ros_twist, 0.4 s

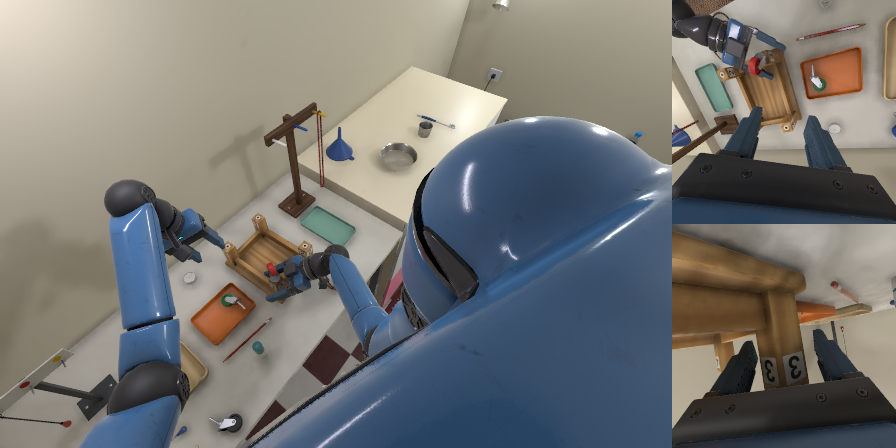R 500 -192 893, 50 74 -46, -83 56 0, 71. L 570 -107 1115, -7 -28 -96, 31 91 -29, 54. Base. Camera 82 -52 1735, 42 -42 -80, -70 -71 0

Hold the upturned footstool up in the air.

right_twist: {linear: {x: 0.001, y: 0.002, z: 0.000}, angular: {x: 0.00, y: 0.00, z: 0.00}}
right_gripper: {position: 0.010}
left_twist: {linear: {x: 0.000, y: 0.000, z: 0.000}, angular: {x: 0.00, y: 0.00, z: 0.00}}
left_gripper: {position: 0.054}
cmd_vel: {linear: {x: 0.000, y: 0.000}, angular: {z: 0.000}}
